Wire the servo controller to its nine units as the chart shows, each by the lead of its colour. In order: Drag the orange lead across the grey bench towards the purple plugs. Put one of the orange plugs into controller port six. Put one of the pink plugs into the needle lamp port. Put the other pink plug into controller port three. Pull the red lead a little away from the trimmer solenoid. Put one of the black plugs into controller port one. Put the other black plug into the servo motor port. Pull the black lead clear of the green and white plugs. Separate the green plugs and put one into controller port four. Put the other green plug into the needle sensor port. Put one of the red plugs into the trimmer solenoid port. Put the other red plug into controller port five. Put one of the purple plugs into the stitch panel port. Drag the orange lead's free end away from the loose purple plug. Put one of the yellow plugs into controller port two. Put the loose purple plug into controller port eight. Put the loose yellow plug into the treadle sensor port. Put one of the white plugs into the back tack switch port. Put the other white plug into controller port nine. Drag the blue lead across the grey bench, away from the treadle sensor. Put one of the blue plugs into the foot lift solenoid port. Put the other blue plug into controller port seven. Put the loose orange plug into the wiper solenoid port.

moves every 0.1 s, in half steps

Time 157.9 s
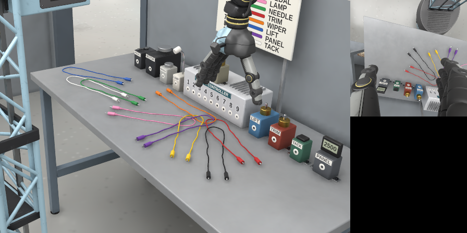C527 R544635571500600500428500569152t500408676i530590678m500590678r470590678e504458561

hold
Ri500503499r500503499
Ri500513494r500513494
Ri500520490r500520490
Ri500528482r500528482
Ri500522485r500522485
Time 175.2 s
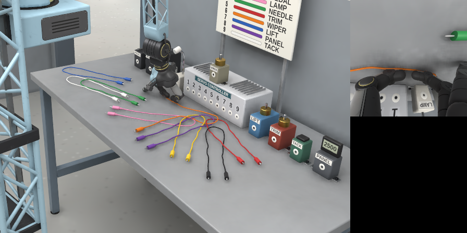C527 R503715721522591535428492568012t500481658i530623658m500517660r470625657e477539676

R470500468
R477500474
R488502486
R497502495
hold
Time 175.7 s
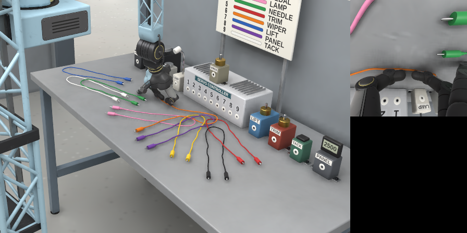C527 R498715716522591535428492568012t500481658i530623658m500517660r470625657e476538677

hold
R501484501t500496500m500504500
R502466504500498500500t500493500m500507500
R500448508499480501500m500506500
R498442509497460503500t500496500m500503500
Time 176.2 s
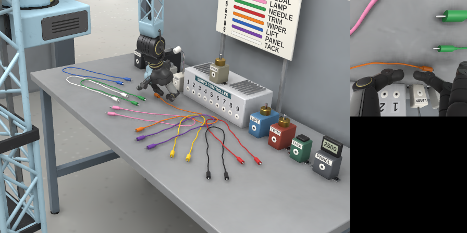C527 R498709717520591535424492564022t500476658i530623658m500522660r470625657e477532675

R495450509496444504500t500499500
R489464512493434505500
R488474513492430503500
R489478512492428503500
R489482509492428503500
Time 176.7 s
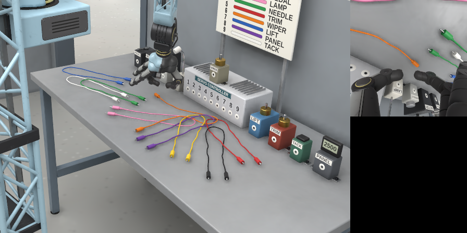C527 R494700720498594534401493513024t500475658i530623658m500523660r470625657e494526659

R489484509492428503500
R489486512493428502500e583554411
R492488512493430502500e564558429
R492500512494440500500e544564454
R493516510494452500500e526560475
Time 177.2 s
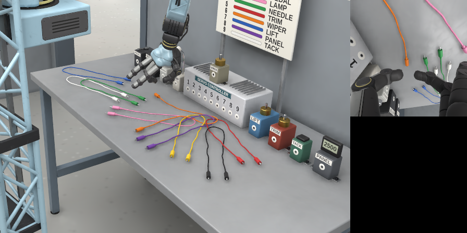C527 R491697722480596521412492453024t500475658i530623658m500523660r470625657e511537641

R496526507497472500500e511550494
R500526506e503534503
R503516503e500516503
R501506499500500500500e500504500
R500500500
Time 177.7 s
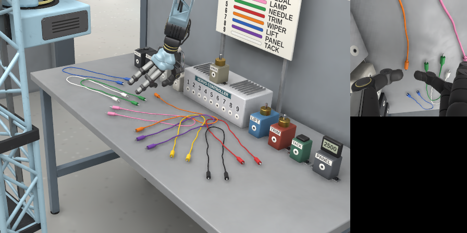C527 R491702723478596517419491442024t500475658i530623658m500523660r470625657e512545640

hold
R500502500
R500510503500492500500
R499522504501484501500
R496536507501476501500
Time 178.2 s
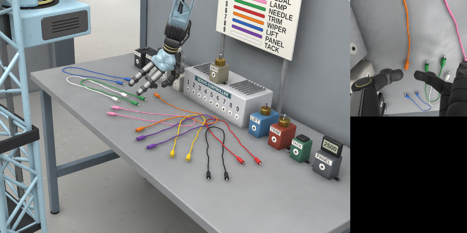C527 R491704724477596515422491438024t500475658i530623658m500523660r470625657e513549640

R496546507500472500500
R496548507500476500500
R496544504500486500500
R499532501
R500520500501498499500
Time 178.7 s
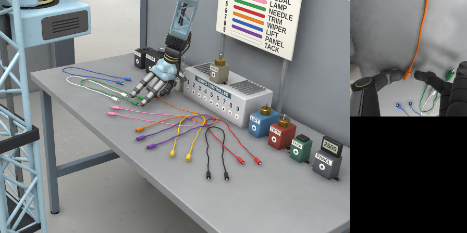C527 R490715725474596511434491426024t500475658i530623658m500523660r470625657e512563641

R500510500
R499508499500500500500
hold
hold
R500504497t500502502i500502498m500496500
Rt500503502m500495500
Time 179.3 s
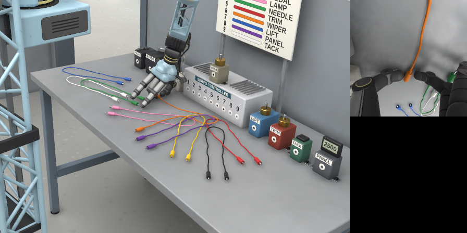C527 R491716726475596512434492425021t500477657i530623659m500521660r470625657e512563641

Rm500495500
R498508496t500503501i500502498m500495500
Rm500495500
R497510497t500502501m500495500
Rt500502502m500495500
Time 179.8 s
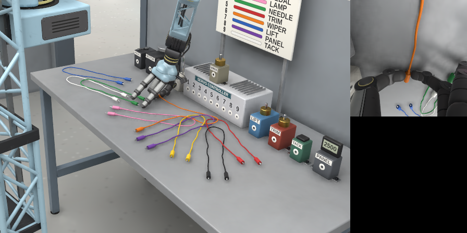C527 R491716726475596512434492425010t500481656i530622660m500514660r470625657e512563641

R497508497t500498502m500499500
Rt500503499i500501499m500491495r500496503
R497508497t500508496i500497502m500483489r500493506
Rt500513493i500494505m500477484r500493506
Ri500492506m500480487r500492506
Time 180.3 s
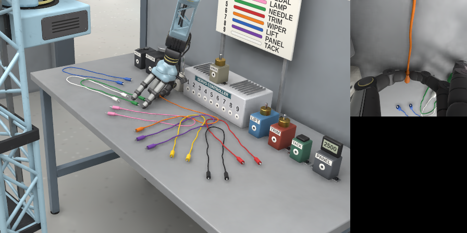C527 R491716725475596512434492425006t500482656i530617664m500511658r470618662e512563641

Rt500514493i500493505m500478487r500492506
R499506499i500493505r500492506
Rt500514493i500506495r500508494
Ri500510492r500512490
Rr500513489
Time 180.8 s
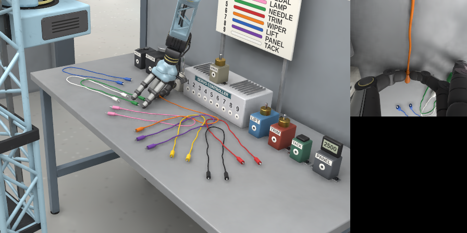C527 R491716725474596511434491425006t500482656i530619662m500511659r470621660e512563641

Ri500511490
Rt500511495i500504497r500504497
Ri500499500
Ri500498502
hold
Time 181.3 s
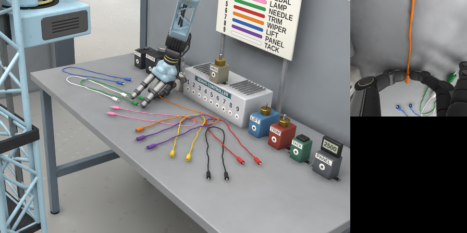C527 R491716725475596512434492425006t500482656i530623659m500511659r470627655e512563641

hold
hold
R496490496
R491470492499502501500
R493440483499510501500
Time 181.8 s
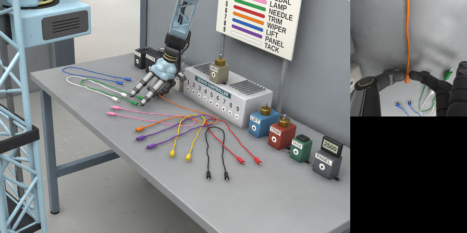C527 R490712724475596512433491426006t500482657i530622660m500510659r470627655e513560640

R503422470499520501500
R522436455496536502500
R540462444495552503500
R551484441495562506500
R556492440495564506500
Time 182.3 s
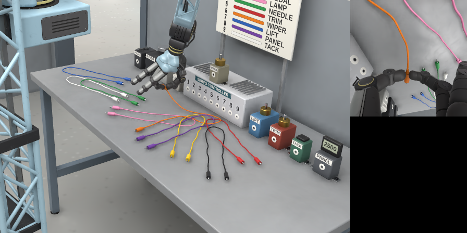C527 R498700711479596519409487460005t500482657i530622660m500510659r470627655e516540633

R558498442496564504500
R556500443496562504500
R555500442497562506500
R553498441497562506500
R548498438497562506500
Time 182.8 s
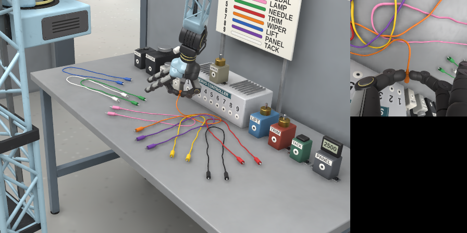C527 R513700696487596526403482517005t500482657i530622660m500510659r470627655e518532627

R543500437497562506500
R542500433500562506500
R542500433500564506500
R546506439502564504500
R554512452502558504500
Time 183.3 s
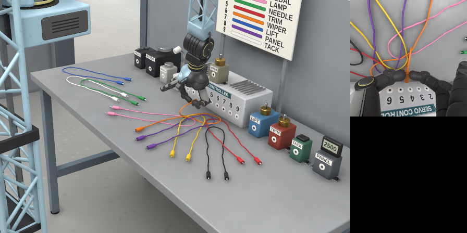C527 R525701680498595531430477567006t500482657i530622660m500510659r470627655e519526621

R560522484502538504500
R562528515501518501500
R548524527500506500500
R531516522
R513506509
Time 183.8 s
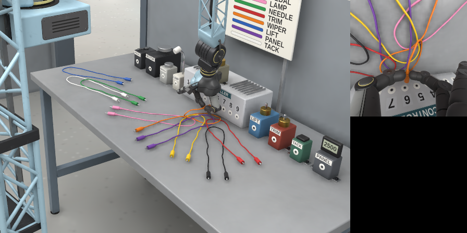C527 R537706683501595531440475576006t500482657i530622660m500510659r470627655e522534618

hold
hold
hold
R512502505499498499500
R523504510499496499500
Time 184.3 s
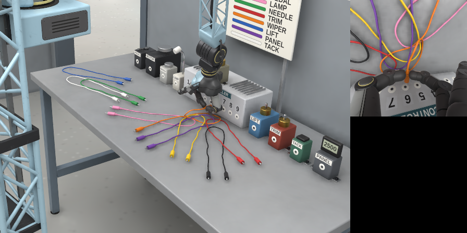C527 R538706684501595531439476575006t500482657i530622660m500510659r470627655e522535619

R522502512
R516500509
R509500508
hold
R503500503
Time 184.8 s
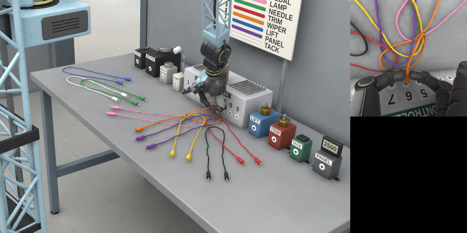C527 R541707686501595531438476575006t500482657i530622660m500510660r470627655e522537618

hold
hold
hold
R499502501
R500504503
R503506503
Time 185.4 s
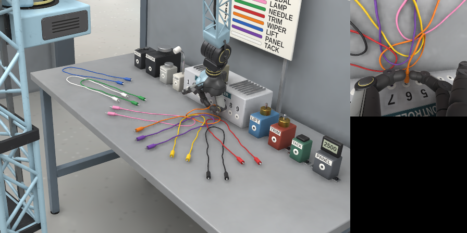C527 R542707686501595531438476575006t500482657i530622660m500510660r470627655e522537619

R504504504
R506502505
R507498507
R510498509500498500500
R512498511500496500500
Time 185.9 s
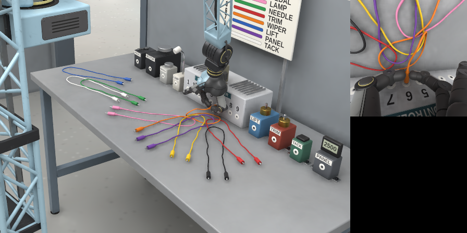C527 R543708687500595531438476574005t500481657i530622660m500510659r470627655e522539619

R515498513500496500500
R515496513
R513496512501498499500
Rm500485491r500503497
Rr500505495
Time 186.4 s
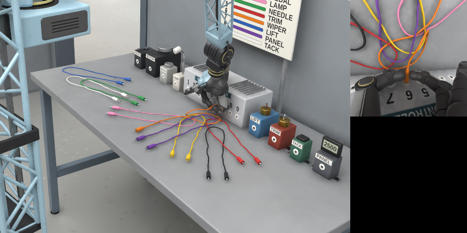C527 R544708688500595531436476573006t500481657i530622660m500510659r470627654e523540618

Rt500512494
hold
R509496511
Rm500488493
R508496512
R509496514
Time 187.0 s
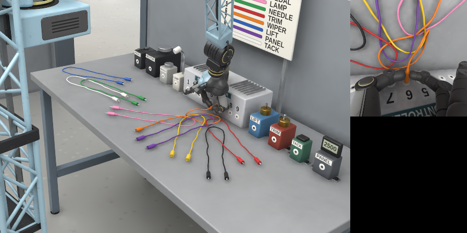C527 R544708688500595531436476573006t500482658i530622660m500511660r470631651e523540618

hold
Rr500496504
Rr500495505
Rr500494506
Rt500512494r500493507
R509498514r500492507
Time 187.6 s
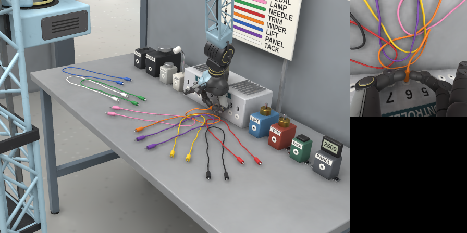C527 R544708688500595531436476573006t500481658i530622660m500511660r470628654e523540618

Rr500494505
R512498514
hold
hold
R506498508t500509496m500490495r500500501
R501498501t500503499m500497499r500501500
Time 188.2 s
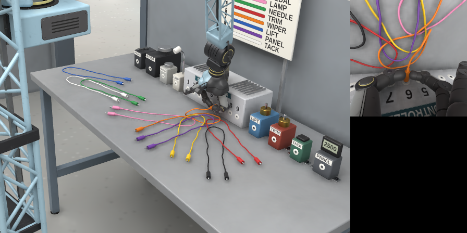C527 R544708688500595531435476572006t500482658i530622660m500511660r470625656e523540617

R500500500t500499500m500501500
R496500499500504500500r500499500
R488500489504510496500t500498500m500501500r500496504
R481500480509514490500m500501500r500495504
R485500484508512491500t500497500m500503500r500501499
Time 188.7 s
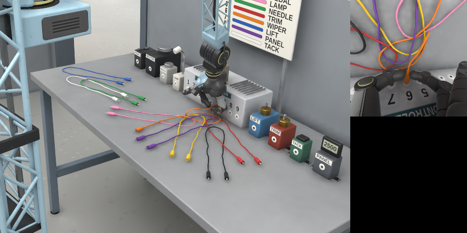C527 R542708686505594534438476575009t500480658i530622660m500512660r470622660e522537619

R494498492t500498500m500504500r500504496
Rt500500499i500502499m500504500r500504496
R500500500t500502500i500502498r500502498
hold
Ri500502498
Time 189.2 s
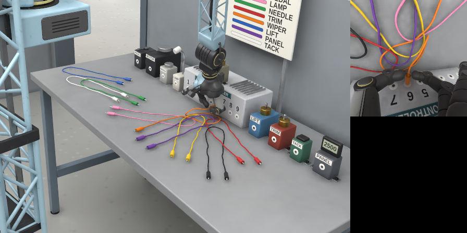C527 R541707685507593536440476576013t500480658i530623658m500516660r470625656e521536619

Rt500502500m500499500
R501502501t500505500i500501499m500495500
R502504504t500505500
R502504504t500505500m500495500
Rt500504500m500495500
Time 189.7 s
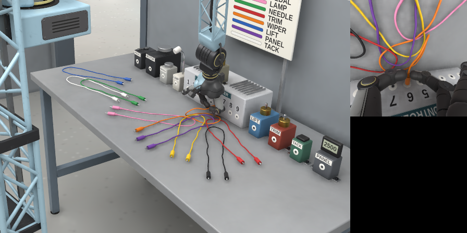C527 R542708686507593535440476576004t500485658i530624657m500512660r470625656e521537620

R501498501t500499500m500498500
R504496501t500503497i500498502m500493496r500497503
R507496504t500511493i500493506m500483489r500494505
R509496505t500517490m500475483r500493506
R512496508t500516490i500492506r500492506
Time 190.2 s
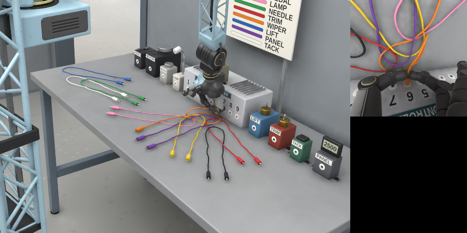C527 R542708686507593535440476576000t500486658i530619662m500508659r470619661e521537620

R515496508t500516490i500492506r500492506
R515496508i500492506r500492506
R510496507i500492505r500492505
Ri500492505r500492505
Ri500492505m500477485r500492505
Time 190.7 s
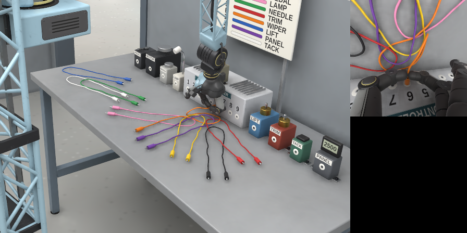C527 R543708686507593535439476576000t500486658i530607670m500508659r470610668e522537619

Ri500492504
R507498504t500512492i500499501m500483489r500497502
R503498503t500501496i500512493m500498496r500507495
R501498501t500492500i500519487m500511501r500512492
R500498500t500489501m500515502r500511492
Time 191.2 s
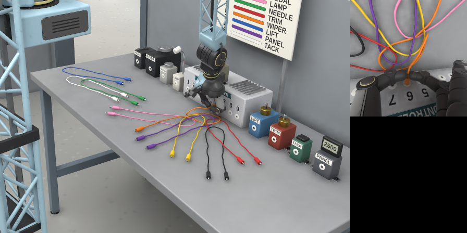C527 R543708686507593536439476576006t500483657i530616665m500512658r470617663e522537619

R496486496t500489502m500516503r500508494
R487468491t500494500m500508501r500509492
R471444479t500498499i500506495m500502500r500506495
R452426467499496499500r500503497
R431436473499478499500
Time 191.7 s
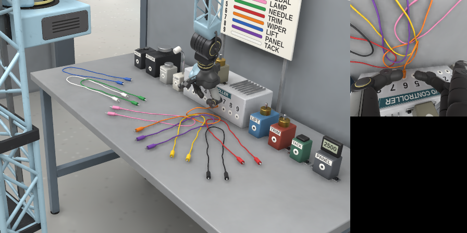C527 R535695681507593536438477574025t500475658i530618663m500523660r470625657e519524619

R416462486497454500500i500505496
R413486498496436499500i500505496
R417494506496430499500i500505496
R417498511497428497500i500504496
R420500511497428497500i500503497
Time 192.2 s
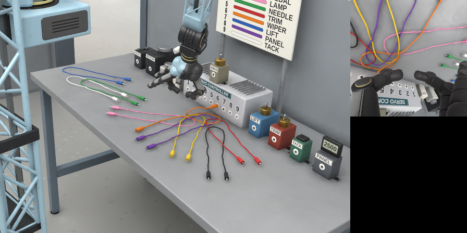C527 R512692682490594532406481528024t500475658i530623659m500523660r470625657e519519616

R423502514497428497500e508520494
R422502515499428499500e507520498
R422504515500426497500
R422504515500426497500
R423504517500428497500
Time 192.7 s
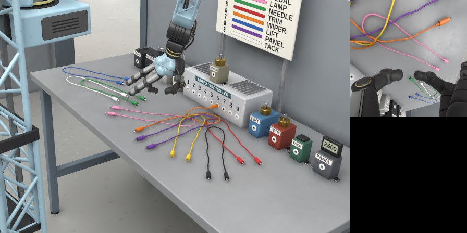C527 R492692685476595520408485463024t500475658i530624657m500523660r470625657e519524618

R423504517501428499500
R423506517501428499500
R426506517501428499500
R424508518501428499500
R423508517503428497500
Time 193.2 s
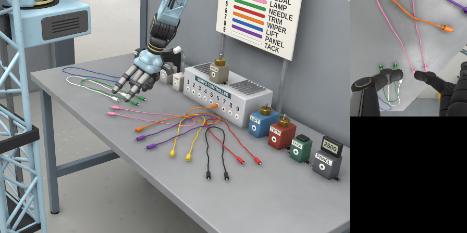C527 R471694689471596503451488414024t500475658i530625657m500523660r470625657e518532625

R423508517503428497500
R426510517504430498500
R431518516503436500500
R444524511503446500500
R464528508500466500500
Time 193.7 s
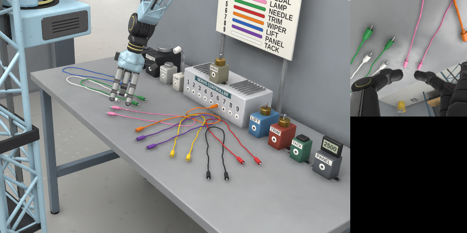C527 R455699693474596490505491401024t500475658i530625657m500523660r470625657e512540640

R482530502500486500500
R494520500500496500500
R500508500
hold
hold
R499512499
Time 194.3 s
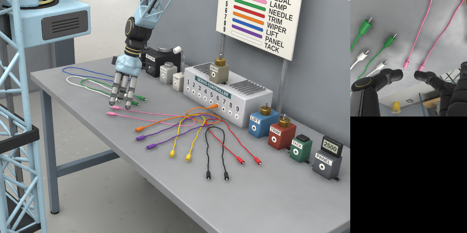C527 R453702693474596489509491401024t500475658i530625657m500523660r470625657e511544643

R496524499
R494538497
R496544499
R496546499
R497540500
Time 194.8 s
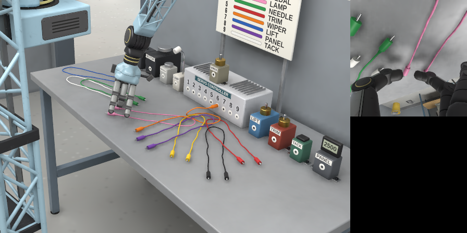C527 R452712693474596489509491401024t500475658i530625657m500523660r470625657e509552646

R499532499
R500520500
R500510500
hold
R500506497500500500500t500499502
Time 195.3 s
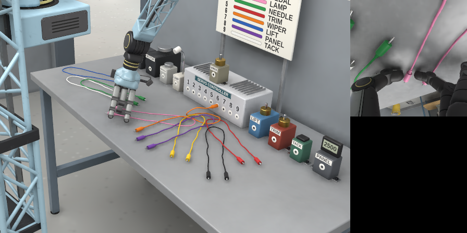C527 R452716693474596490509492401023t500477656i530625657m500523660r470625657e508555647

Rt500498503
hold
Rt500499503m500498500
R500504497t500503502m500495500
Rm500495500
R500506497t500503501m500495500
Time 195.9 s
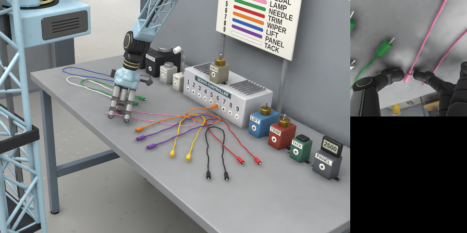C527 R452716693475596490509492401018t500478657i530625657m500519660r470625657e509554647

R500508497t500503501m500495500
R500510497m500495500
Rm500495500
Rt500497502m500499500
Rt500502499i500497503m500492495r500497503
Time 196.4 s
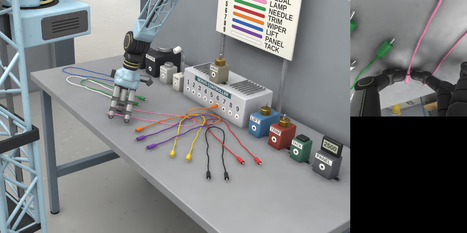C527 R452716694475596490509492401010t500481656i530625657m500514660r470625657e508555647

Rt500508497i500493506m500483490r500494505
Rt500513494m500478485r500493506
Ri500492506m500480488r500492506
Rt500514494i500492506m500479488r500492506
Ri500492506r500492506
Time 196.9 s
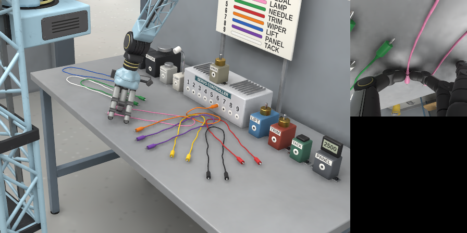C527 R452716693475596490509492401006t500482655i530617663m500511658r470616664e508555647

Ri500492506r500492505
Ri500502498r500503498
Ri500513489r500513490
Rr500513490
Rt500511495i500513488r500511491
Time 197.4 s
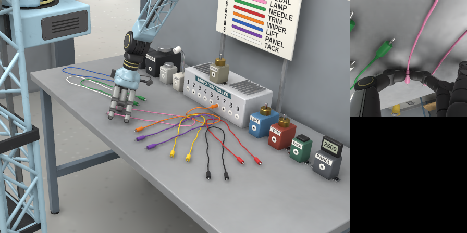C527 R452716693475596490509492401006t500482655i530625656m500511659r470620660e508555647

Ri500502498r500506495
Ri500499501
Ri500496504
hold
Rt500509496
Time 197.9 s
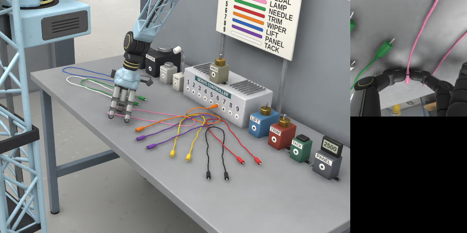C527 R452716693475596490509492401006t500482656i530626656m500511659r470627655e508555647

hold
hold
R500490497
R500470497499504501500m500479487
R505444507497516500500
R515432516496534499500e510444480
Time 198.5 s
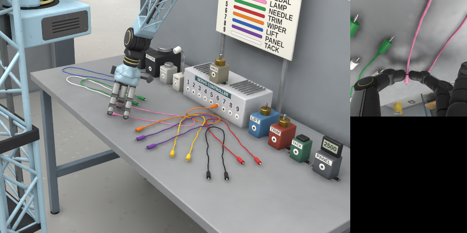C527 R452710694474596491504492400006t500481657i530625657m500510659r470626655e509549646

R524444524496552499500
R530468530494564500500
R530482532494570500500
R530490532494572500500
R532492534496572502500
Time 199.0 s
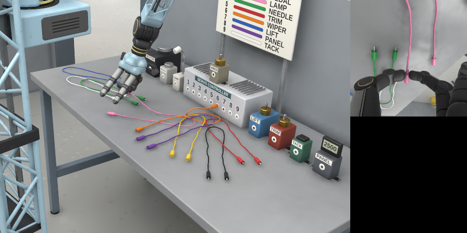C527 R459701701472596501450487415006t500481657i530625657m500510659r470626655e509539644

R532496534496570502500
R533498532496570502500
R530498535497570503500
R532498534497570503500
R534500534497570503500
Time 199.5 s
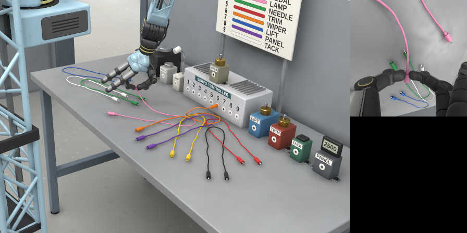C527 R468701710475596515409482463006t500481657i530625657m500510659r470626655e505534648

R533500535497572503500
R530500535499570504500
R535500536499570504500
R537502536500570506500
R537502539500570506500
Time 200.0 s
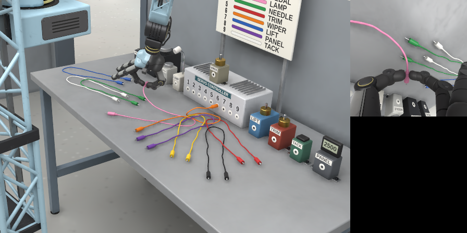C527 R477701720484595526407476527006t500481657i530625657m500510659r470626655e497529656

R539504538502568504500
R545508543502568504500
R549512547502562504500
R555520547501544501500
R556524542501526499500
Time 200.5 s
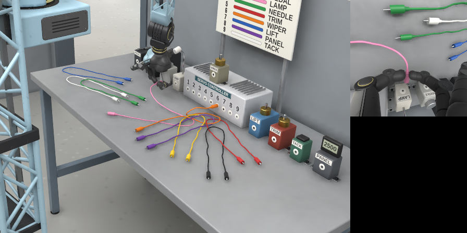C527 R490704732496594533437472572006t500481657i530625657m500510659r470626655e490532665

R543520533501512499500
R529514521
R515506511
hold
R500500500
